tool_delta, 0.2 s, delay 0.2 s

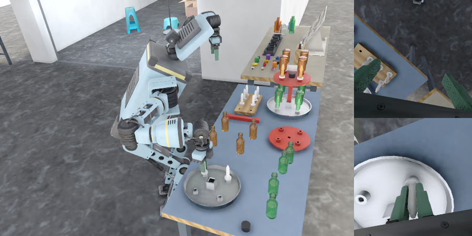R 23 938 1014, 1 100 -1, 51 0 86, 13. L 161 702 1769, 0 100 0, -10 0 99, 110. Base. Camera 995, -6 54 84, 99 11 0

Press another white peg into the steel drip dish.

R500500506500501500487 L499497500500500500500 B500500500
